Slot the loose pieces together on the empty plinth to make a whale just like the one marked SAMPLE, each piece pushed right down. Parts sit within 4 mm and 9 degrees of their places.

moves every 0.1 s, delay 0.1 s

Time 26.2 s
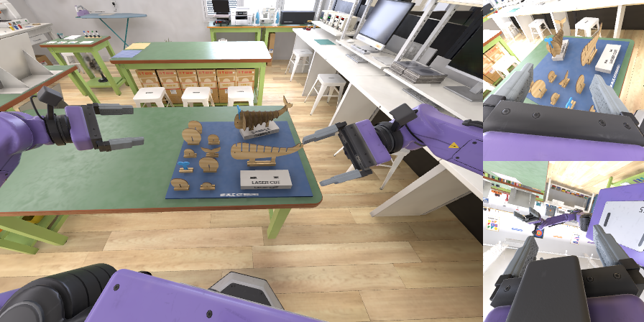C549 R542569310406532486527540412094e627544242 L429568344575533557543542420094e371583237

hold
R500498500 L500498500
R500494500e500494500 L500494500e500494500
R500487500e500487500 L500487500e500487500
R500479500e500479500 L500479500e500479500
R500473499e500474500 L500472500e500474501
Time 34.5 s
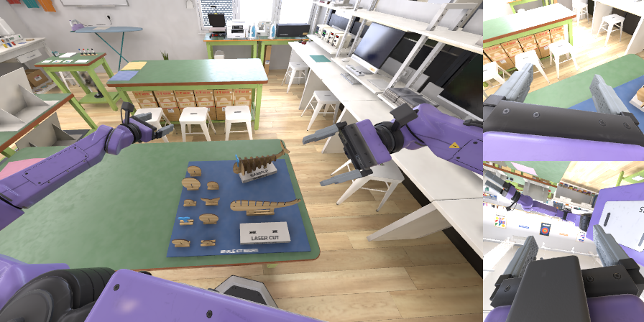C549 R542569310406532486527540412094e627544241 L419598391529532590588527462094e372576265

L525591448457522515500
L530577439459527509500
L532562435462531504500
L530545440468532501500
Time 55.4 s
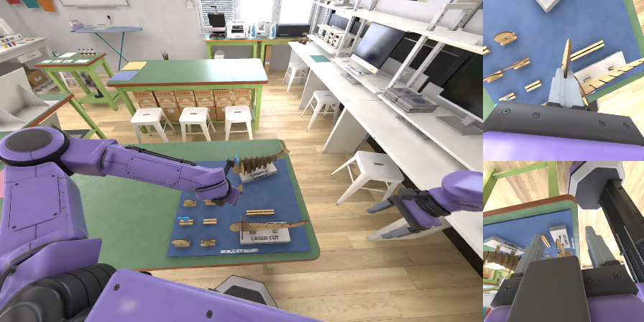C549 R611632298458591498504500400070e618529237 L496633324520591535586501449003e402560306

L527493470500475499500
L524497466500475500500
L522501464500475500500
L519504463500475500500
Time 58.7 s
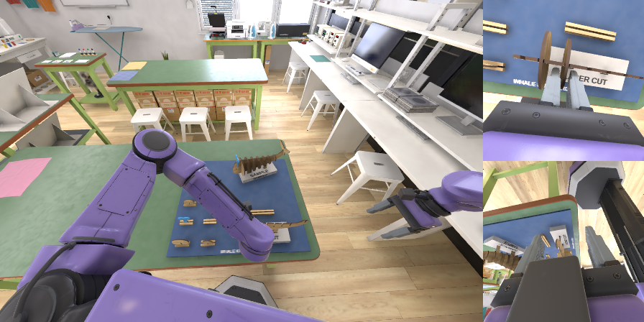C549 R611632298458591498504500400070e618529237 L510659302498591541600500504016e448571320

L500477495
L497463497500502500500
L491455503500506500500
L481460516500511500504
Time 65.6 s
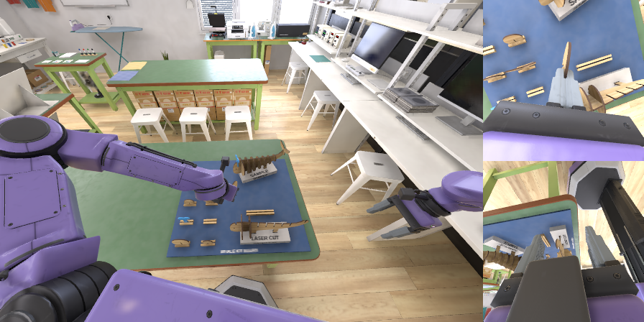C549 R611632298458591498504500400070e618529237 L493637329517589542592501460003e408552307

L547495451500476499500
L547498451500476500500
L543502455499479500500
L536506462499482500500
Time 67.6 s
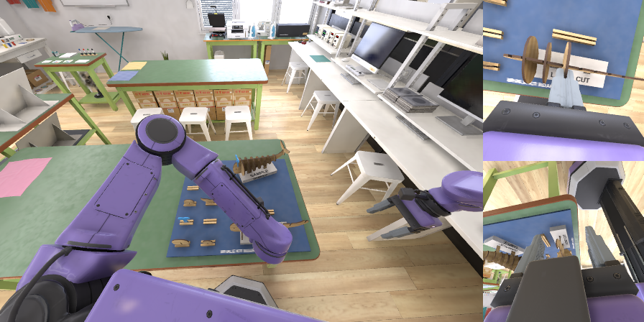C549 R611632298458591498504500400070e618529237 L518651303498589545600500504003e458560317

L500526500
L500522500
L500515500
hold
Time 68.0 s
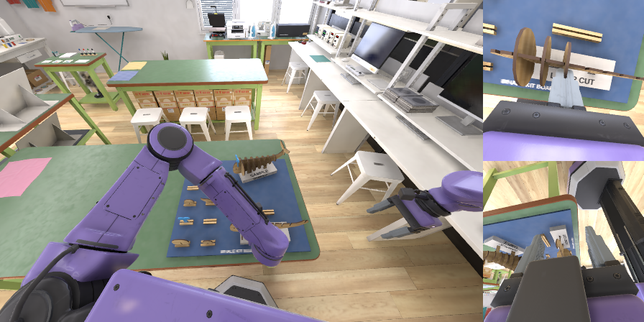C549 R611632298458591498504500400070e618529237 L518659303498589545600500504003e460565317

hold
hold
hold
L500501500499500501513
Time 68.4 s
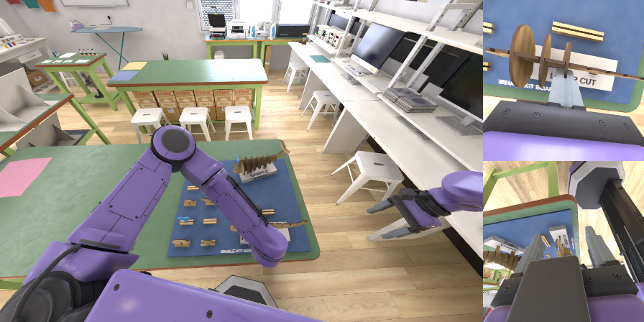C549 R611632299458591498504500400070e618529237 L518661303498589546600500504003e461567318

hold
hold
hold
hold
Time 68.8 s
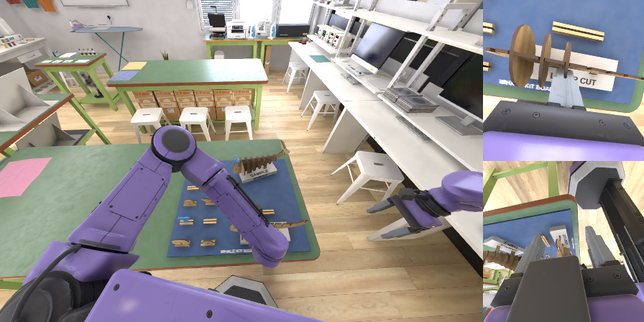C549 R611632298458591498504500400070e618529237 L518661303498589546600501504003e462566317

hold
L500498499
L500485496
L500471495
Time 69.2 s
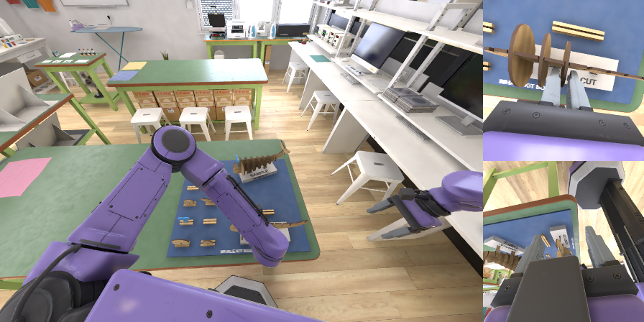C549 R611632298458591498504500400070e618529237 L518661302497589545600501504016e461567317

L499458502500504500500
L498455513500508500504
L492459530499515500500
L486467544499520501503
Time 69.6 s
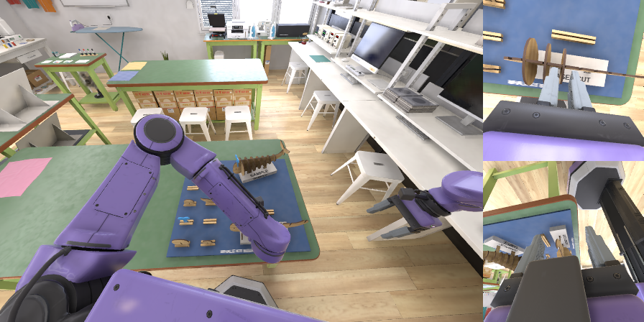C549 R611633299458591498504500400070e618529237 L518650303499589545600501501020e457560317

L477474553499523501500
L470479553499524501500
L460484548499524500500
L453488542500525500505
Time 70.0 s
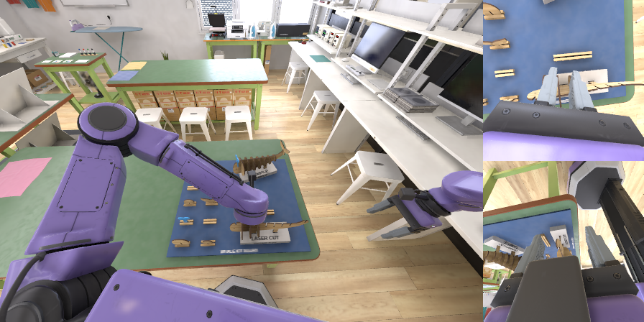C549 R611632298458591498504500400070e618529237 L511640320510590542596502474023e436553317

L445494533500525501500
L440500524500525501503
L437506513499525501500
L436511503499525501503
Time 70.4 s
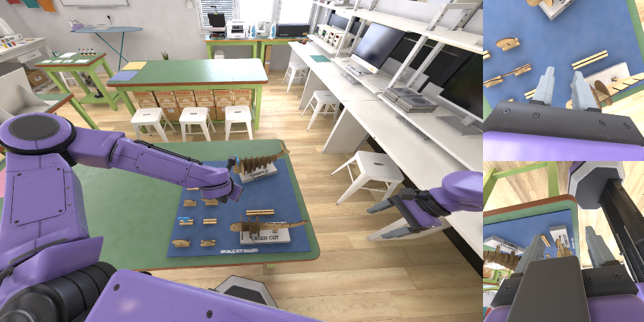C549 R611632298458591498504500400070e618529237 L495638330520590538587502450031e408553308

L437515493499525501500
L438519485499524501500
L441523477499524501500
L444526472499525501505
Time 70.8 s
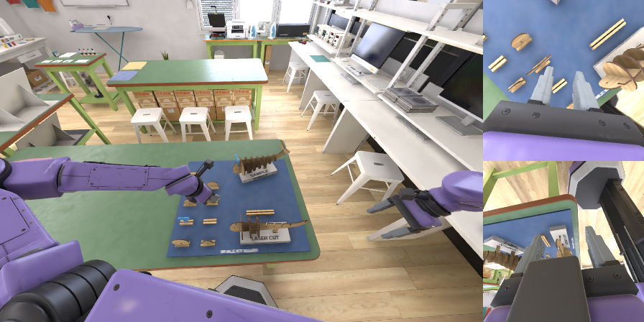C549 R611632298458591498504500400070e618529237 L472643329530591529567502426034e384561289

L449528466499525501500
L452529461498526501500
L454531457498525501500
L453532455498525502500
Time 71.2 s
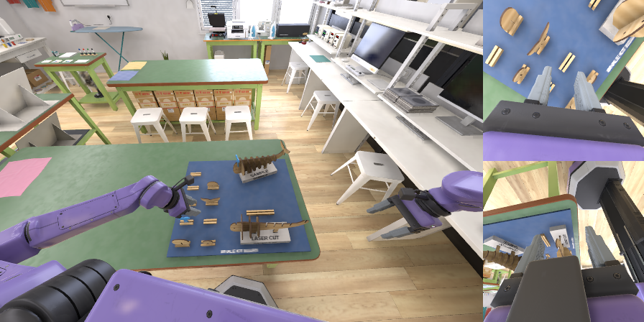C549 R611632298458591498504500400070e618529237 L455651319537591519543501410039e372587258

L454533454498525503500
L456532453498524503500
L462529458498521502500
L470523465499517502500
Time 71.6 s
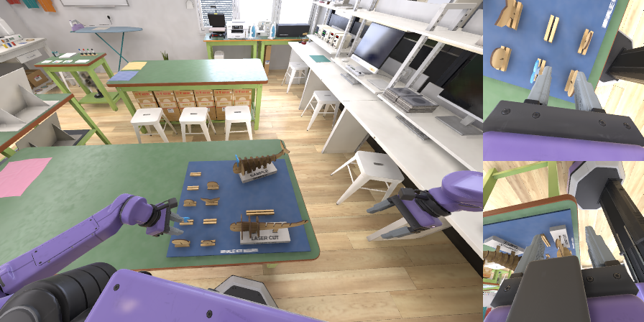C549 R611632298458591498504500400070e618529237 L443660306540591509520501402039e374594233

L480515478499511502500
L490508488
hold
hold
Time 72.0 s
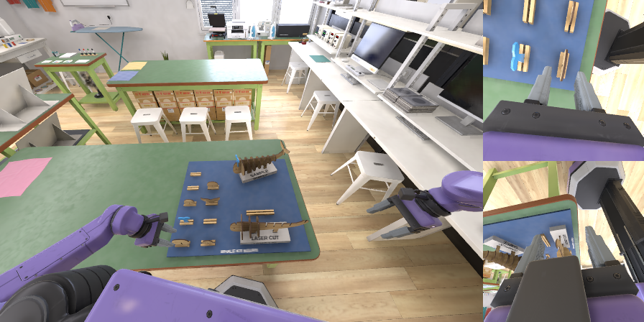C549 R611632298458591498504500400070e618529237 L435667297539592502505501400039e375590225

hold
hold
L499511500500500500489
L499522501500500500475
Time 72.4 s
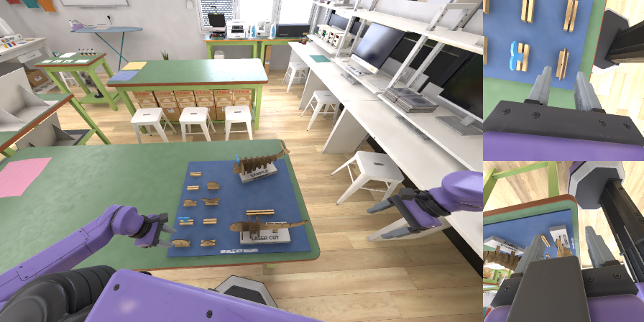C549 R611632298458591498504500400070e618529237 L435667296539592502504500400037e375590225

L499530501
L499529500
L499520500
L499510500500500500500
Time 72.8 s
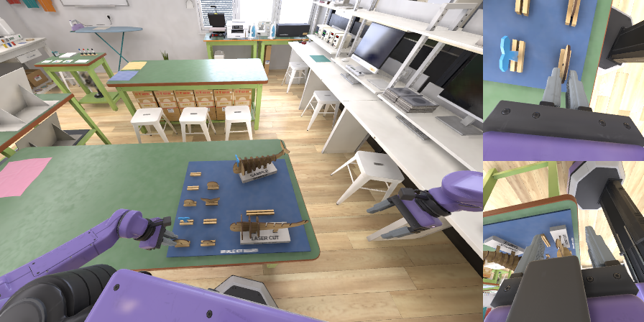C549 R611632298458591498504500400070e618529237 L435676297539592502504500400014e374592229

hold
L500501499500500500486
hold
hold
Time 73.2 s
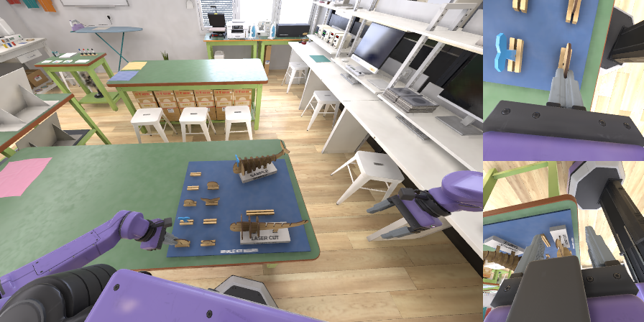C549 R611632298458591498504500400070e618529237 L434677297539592502504500400003e374592230

hold
L500498500
L500485502
L501470506500498500500
L504459521500491500500
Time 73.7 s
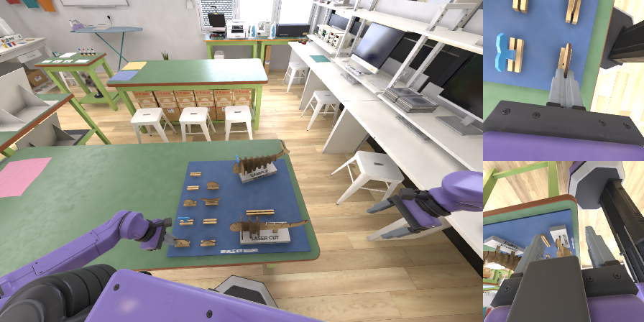C549 R611632298458591498504500400070e618529237 L434677297539592502504500400003e374592229

L509455536500483500500
L517455546500478500500
L525456549500475500500
L535458546500474500500
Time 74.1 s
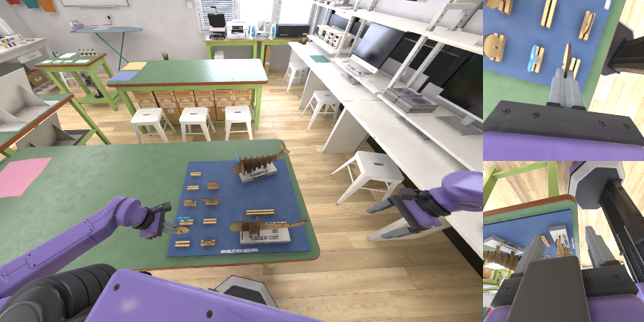C549 R611632299458591498504500400070e618529237 L437662306538592507519500402003e373592232

L543461541500474500500
L551465534501474499500
L557469528501474499500
L560473522501474499500
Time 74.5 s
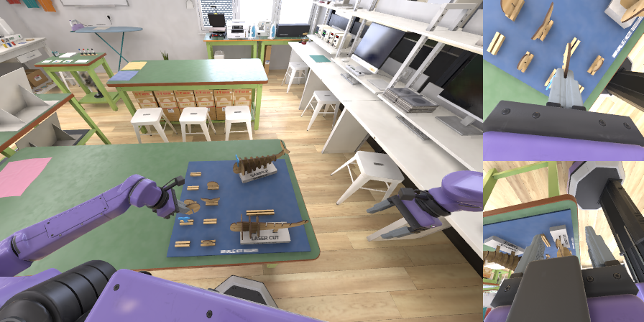C549 R611632298458591498504500400070e618529237 L448651319534593516543500410003e371589252

L562477516501474500500
L565481508500474500500
L569485501500475499500
L572488494500475498500
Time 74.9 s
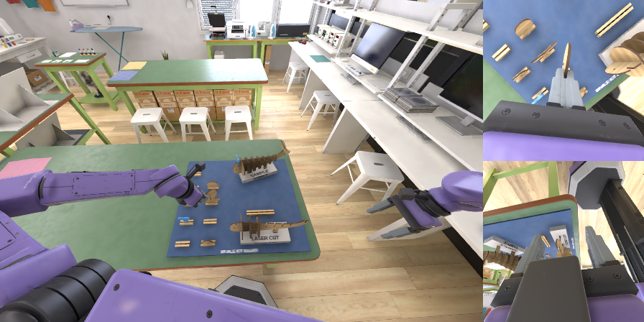C549 R611632298458591498504500400070e618529237 L466642326527592527568501427003e381562284

L572491489500475498500
L570494484500475498500
L569497479501475498500
L566501473501475499500
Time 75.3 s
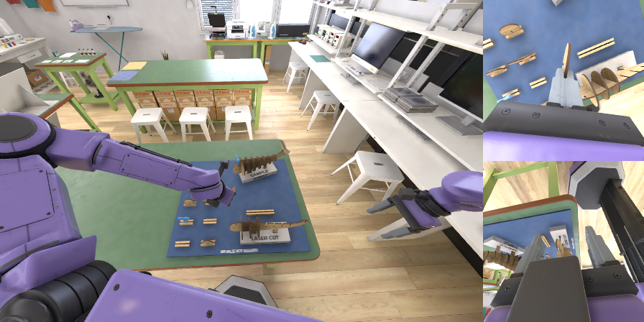C549 R611632298458591498504500400070e618529237 L491638325517592534588501453003e407549306

L564503467500474499500
L560506462500474499500
L555508458500475499500
L545510460500478499500
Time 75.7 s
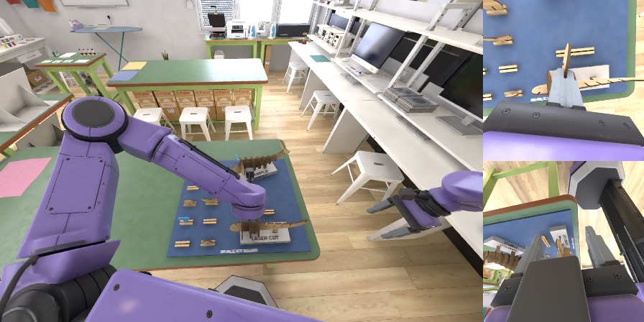C549 R611633298458591498504500400070e618529237 L512638316507592538598501481003e437549315

L534509465500482499500
L520506477500489499500
L509503488
hold
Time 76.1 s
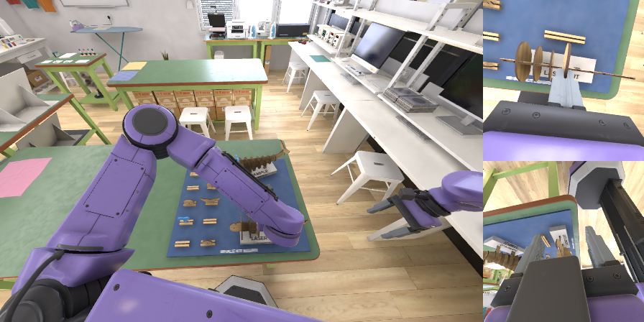C549 R611633298458591498504500400070e618529237 L525641304498592539600501503003e458553315

hold
hold
hold
L501506500
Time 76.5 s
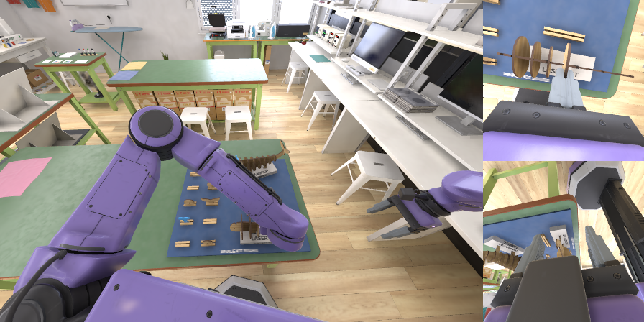C549 R611632298458591498504500400070e618529237 L526642303499592539600500504003e460553315

L501512500
L501521499
L500526499
L500529500
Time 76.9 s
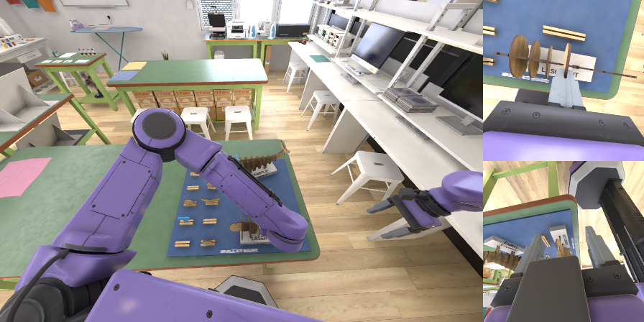C549 R611632298458591498504500400070e618529237 L526645303498592539600500504003e461555315

L500528500500500500500
L499528500
L500528499
L500527500
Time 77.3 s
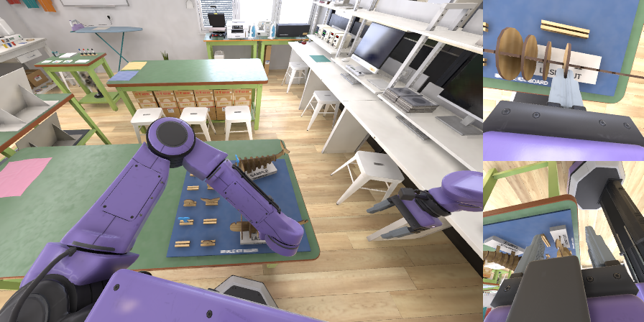C549 R611632298458591498504500400070e618529237 L526654303498592539600500504003e464561316

L500524499
L500516500
hold
L500503500
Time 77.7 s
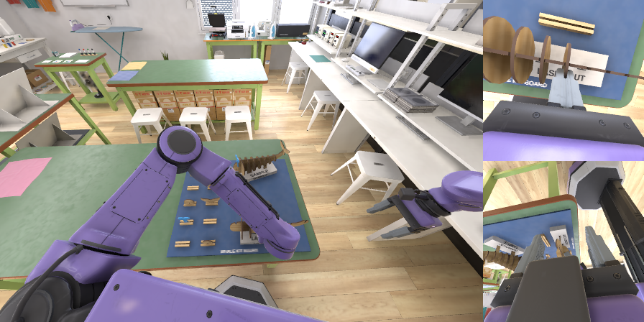C549 R611632298458591498504500400070e618529237 L526662303498592539600500504003e466566316

hold
hold
hold
L500502500499500500513
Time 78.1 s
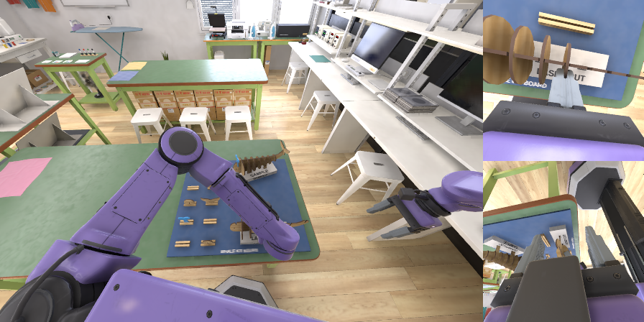C549 R611632299458591498504500400070e618529237 L526663303498592540600500504003e466566316

hold
hold
hold
L499491499
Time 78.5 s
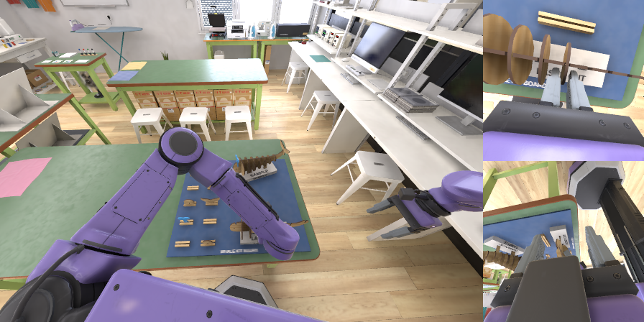C549 R611632298458591498504500400070e618529237 L526663303498592539600500504016e466567316

L500477496
L497463497500502500500
L493455500500506500500
L484459510500511500504
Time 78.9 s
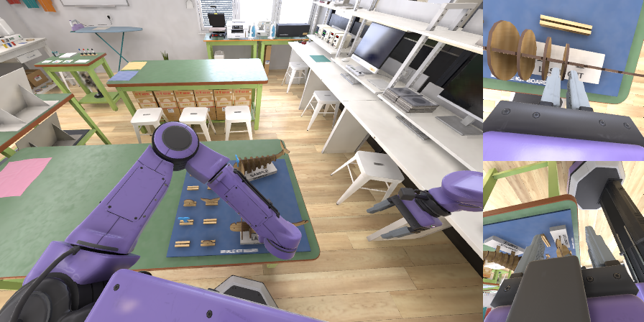C549 R611632298458591498504500400070e618529237 L526655302499592539600500503016e464563316

L475470523501517500500
L467483533501521500500
L463492538501524500500
L461499539500525499504
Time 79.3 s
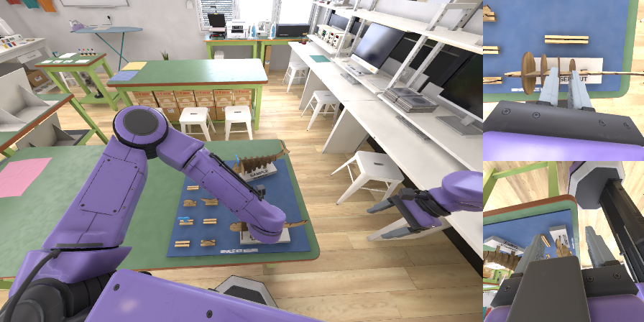C549 R611632298458591498504500400070e618529237 L518646309506592539599500484020e450554317

L461503538500525499500
L462506538501525499500
L462508538501524499500
L462510538501524499505
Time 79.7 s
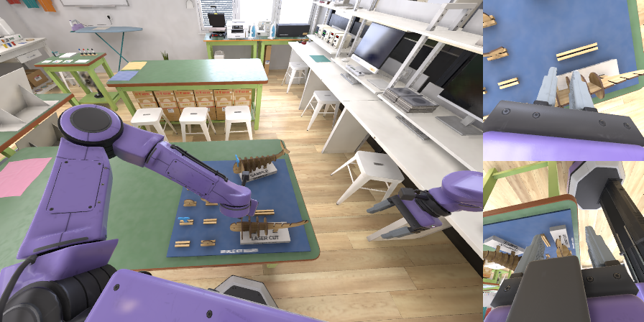C549 R611632298458591498504500400070e618529237 L507647321517592536591499460024e427553315

L462511537501524499500
L462513537501525500500
L462514537501525500500
L462515537501525499504
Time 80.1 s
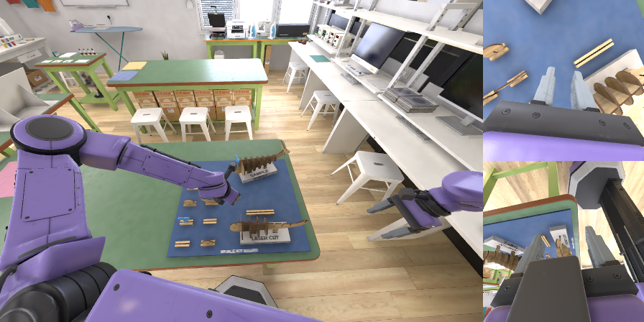C549 R611632298458591498504500400070e618529237 L493651334528591530574499433029e409555309

L462516537501525499500
L463517537501525499500
L463518536501525499500
L463519536501525499505
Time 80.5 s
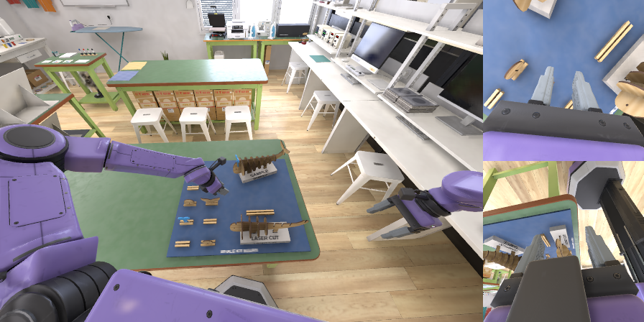C549 R611632298458591498504500400070e618529237 L481656346536591521553499415033e401557304

L462520535501525499500
L462520535501525499500
L463522534501525499500
L467522530501524499500
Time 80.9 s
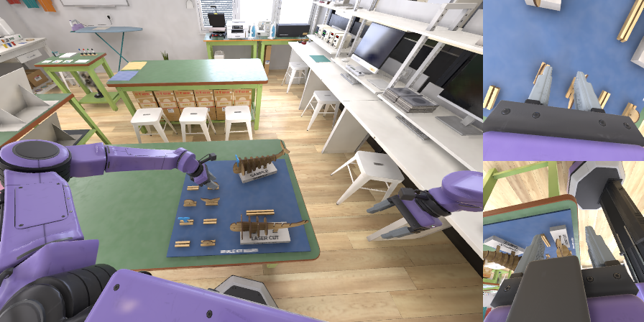C549 R611632298458591498504500400070e618529237 L468663358541590511527499404038e396565303

L473521525501521499500
L481515517501515499503
L490509510
hold
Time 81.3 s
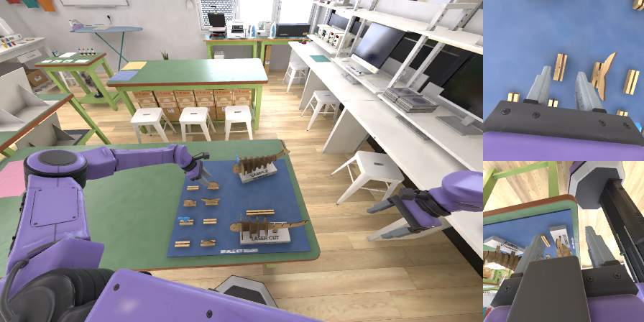C549 R611632298458591498504500400070e618529237 L460669365544590502507499400041e398573305

L499501501501501500500
hold
hold
hold
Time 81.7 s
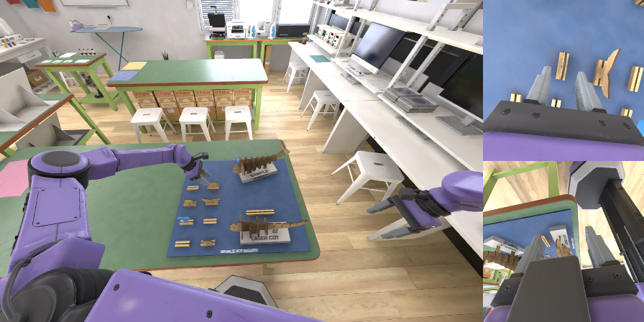C549 R611632298458591498504500400070e618529237 L459670367544590502504500400041e398575306

hold
L500511500500500500487
L500522500500500500473
L500530500
L499529501
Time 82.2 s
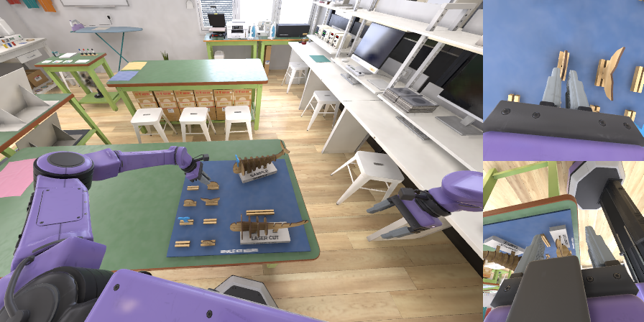C549 R611632299458591498504500400070e618529237 L459673367544590502504500400014e399576306

L500520500
hold
L500503500
L500500500500500500486
